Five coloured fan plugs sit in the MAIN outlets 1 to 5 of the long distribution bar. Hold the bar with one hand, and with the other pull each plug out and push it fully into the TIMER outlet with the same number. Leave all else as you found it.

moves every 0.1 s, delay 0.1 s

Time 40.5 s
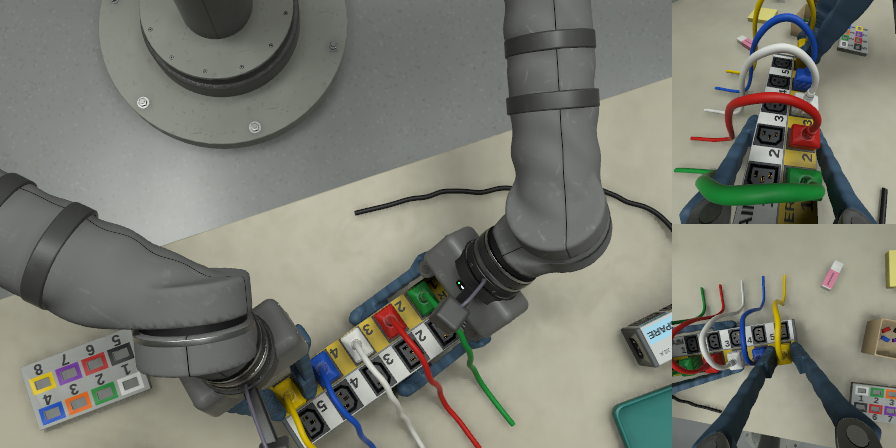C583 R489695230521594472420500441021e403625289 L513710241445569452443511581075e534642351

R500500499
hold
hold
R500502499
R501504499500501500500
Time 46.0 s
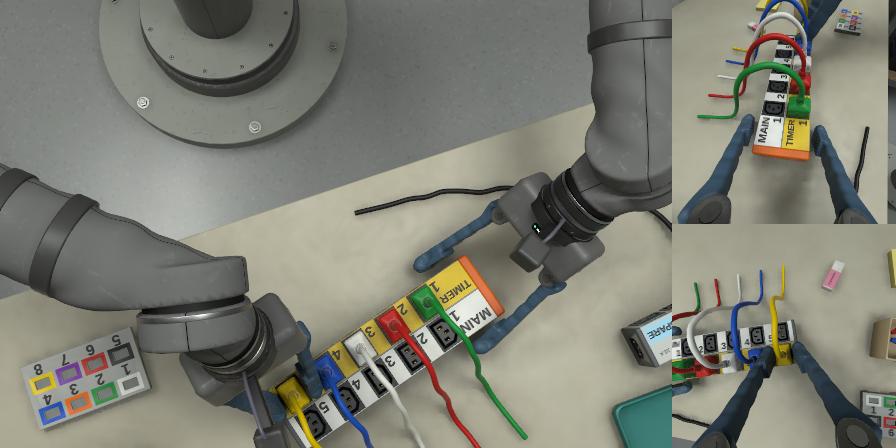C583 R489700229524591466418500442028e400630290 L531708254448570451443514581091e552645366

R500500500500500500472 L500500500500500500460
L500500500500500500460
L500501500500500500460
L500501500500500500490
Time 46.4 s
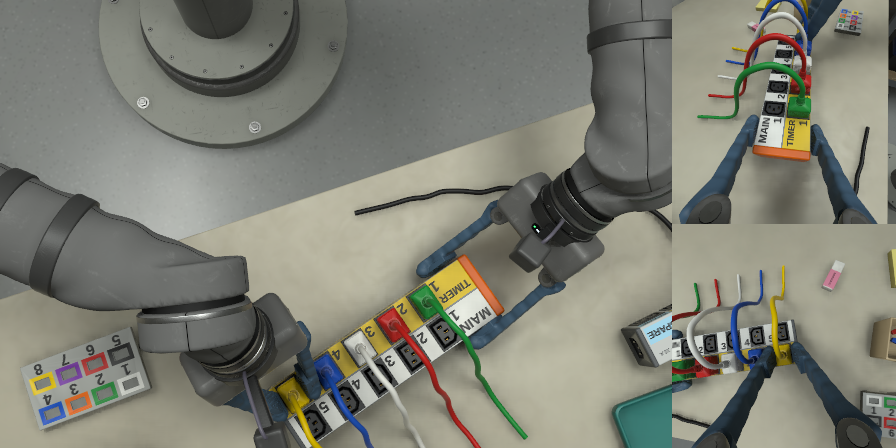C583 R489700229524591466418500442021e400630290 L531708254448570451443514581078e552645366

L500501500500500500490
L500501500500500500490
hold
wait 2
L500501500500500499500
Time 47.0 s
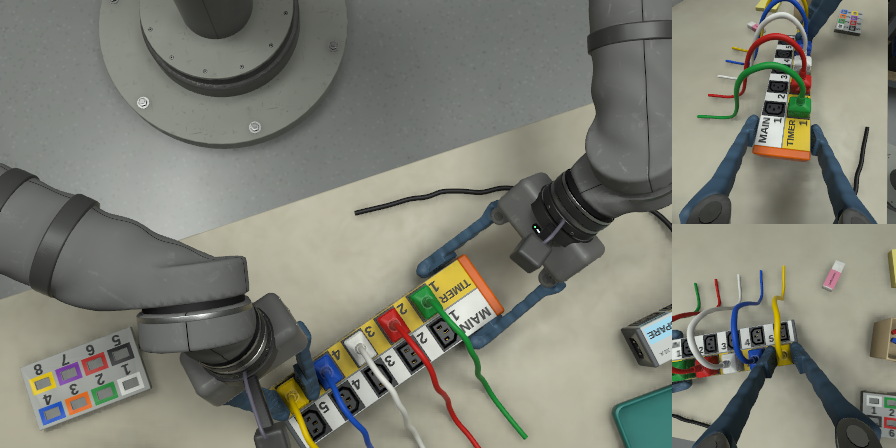C583 R489700229524591466418500442021e400630290 L531708254448570451443513581077e552645366

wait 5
R499500500
hold
hold
R499503500
R499506500
R498510501
R498513501
R498516501
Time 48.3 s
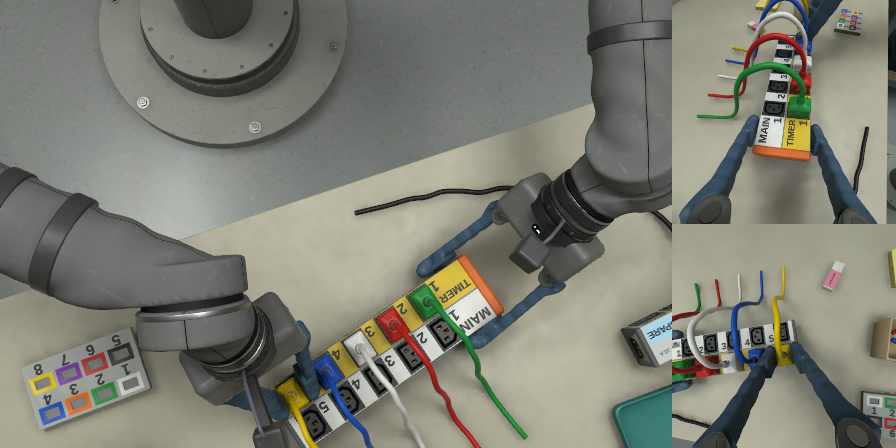C583 R489700229525590465418500442021e400630290 L531708254448570451443513581077e552645366

R498517501
hold
hold
hold
R499510501
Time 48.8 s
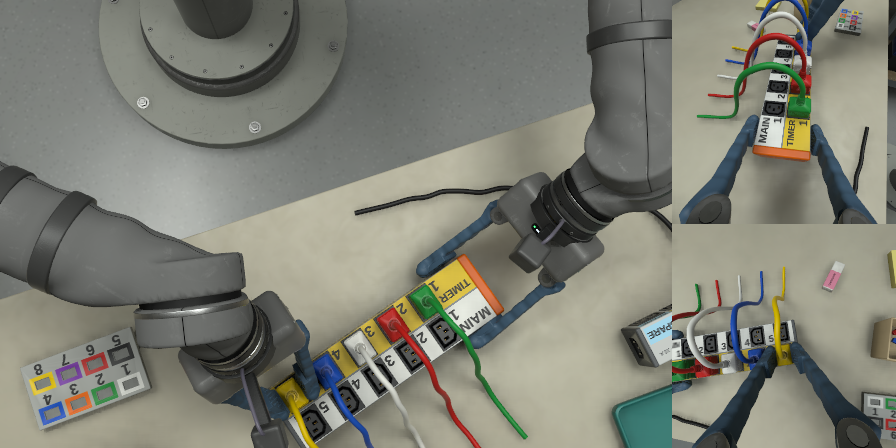C583 R489700229525590465419500442021e399630290 L531708254448570451443513581077e552645366

R499504500501500501510 L500500499500500500519
R499502500501500501507
hold
hold
hold
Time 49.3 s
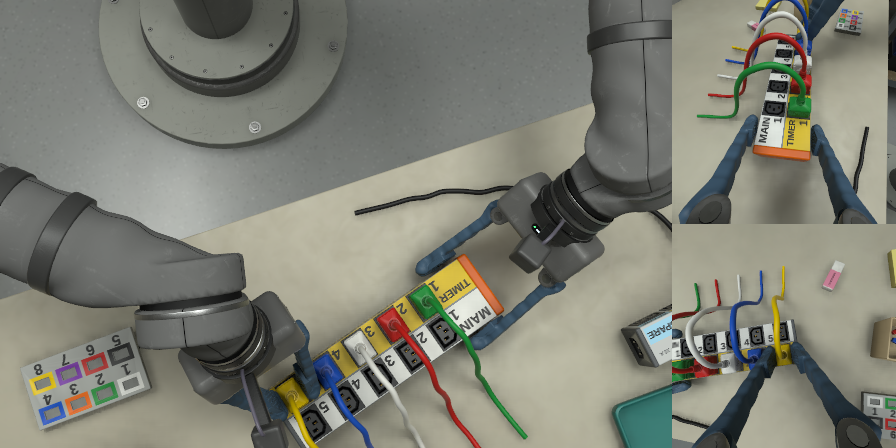C583 R489701229525590465418500442031e399630290 L531708254448570451443513581096e552645366

L500500500
R500498501 L500500501
R497491505 L503497503
R493482510 L508492507
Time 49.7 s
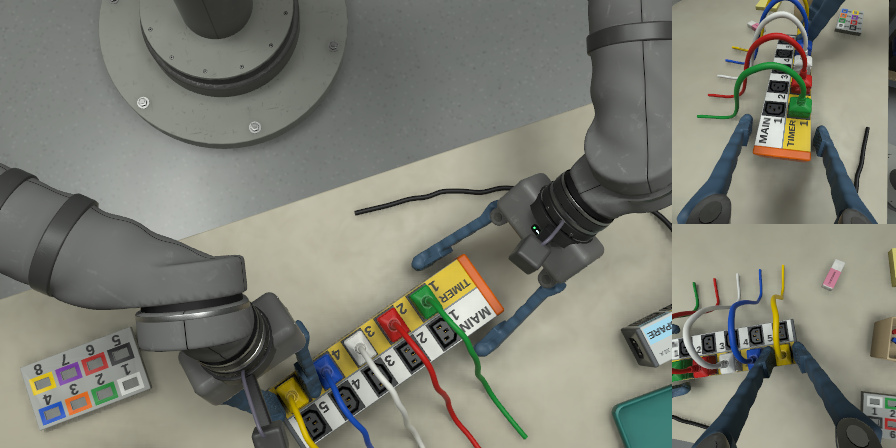C583 R489701229525591465418500442028e399630290 L531708254448570451443513581097e553645366

R486475520e473487493 L518482515
R481471528 L526472523
R478466531 L532465528
R479461530 L531463528
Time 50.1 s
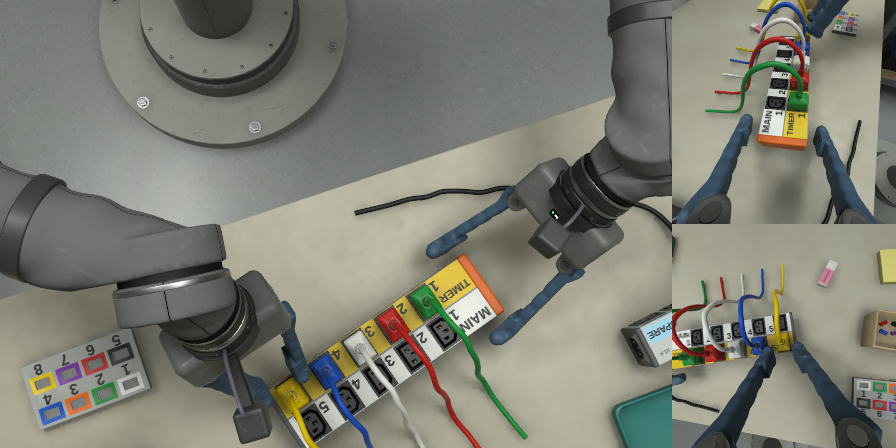C583 R484692236525590465418500442028e388626287 L537701259448570451442514580097e561642374

R483462524 L525469523500501500500
R488468518 L518476517
R493480510 L510486509
hold
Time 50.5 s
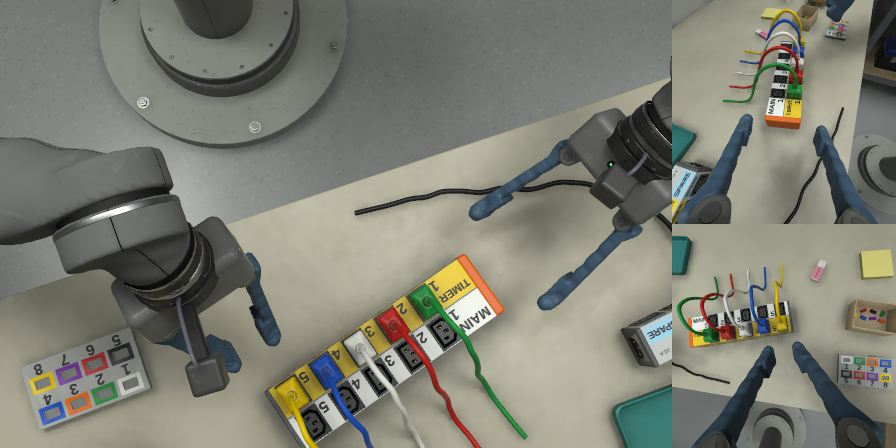C583 R479680244525590465418500442028e381620286 L545691267448570451443514581097e568638381

hold
R500500501
R500500501
hold
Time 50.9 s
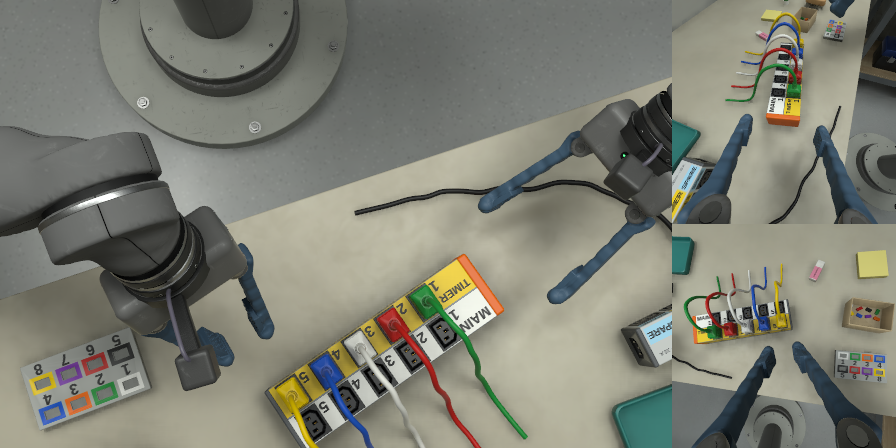C583 R478679245525590465418500442028e381620286 L546690267448570451443514581097e568638381

hold
hold
hold
hold
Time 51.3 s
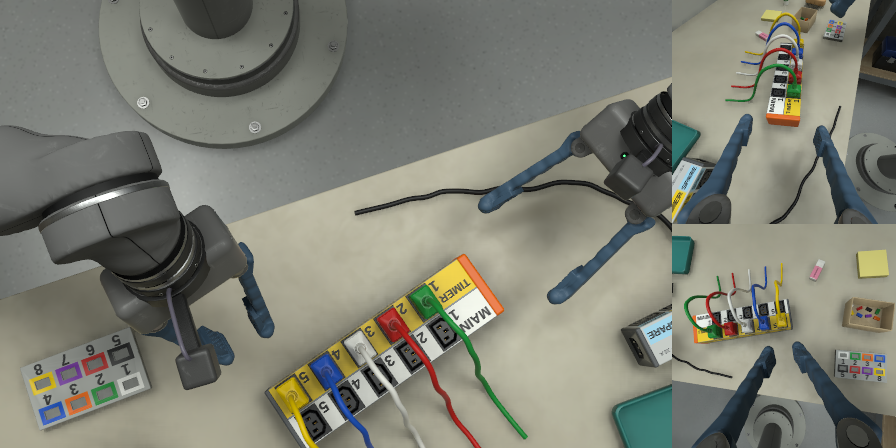C583 R478679245525591465419500442028e381620286 L546690267448570451443514581097e568638381

hold
hold
hold
hold
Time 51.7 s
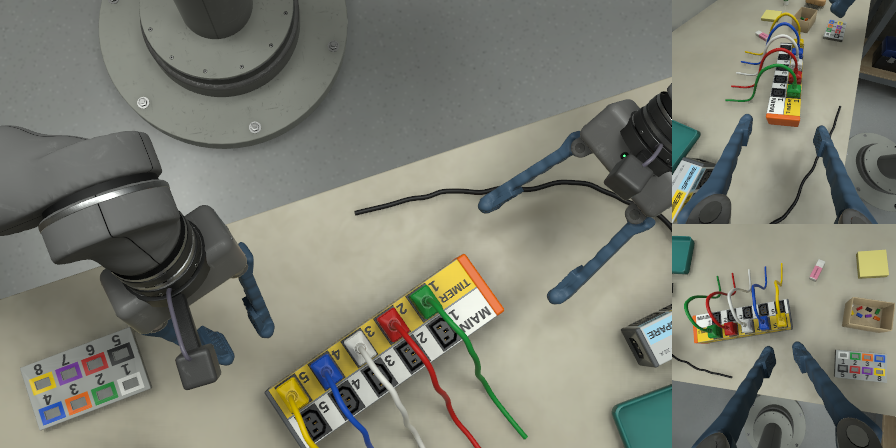C583 R478679245525591465419500442028e381620286 L546690267448570451443514581097e568638381

done
